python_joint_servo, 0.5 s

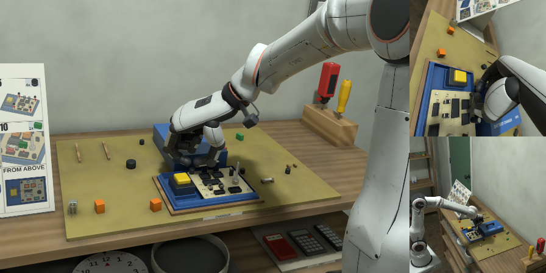R joints 19 2 116 30 53 -113, 583 -59 867, 16 -13 -98, 65 76 0, 0, tips 25 54 154, 26 79 157, 9 62 105, -14 57 94, -30 56 85. Torso joints 346. Base. Camera -108 389 1310, 75 -52 -41, -53 -84 9
arm.servo_j([0.326, 0.043, 2.021, 0.529, 0.920, -1.975])
arm.gripper.move(0.000)
arm.move_thumb(0.025, 0.054, 0.154)
arm.move_index(0.026, 0.079, 0.157)
arm.move_middle(0.009, 0.062, 0.105)
arm.move_ring(-0.014, 0.057, 0.094)
arm.move_little(-0.030, 0.056, 0.085)
torso.move(0.346)
base.move(0.000, 0.000, 0.000)

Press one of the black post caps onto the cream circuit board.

arm.servo_j([0.325, 0.053, 2.032, 0.550, 0.901, -1.989])
arm.move_thumb(0.025, 0.056, 0.154)
arm.move_index(0.026, 0.073, 0.156)
arm.move_middle(0.009, 0.062, 0.106)
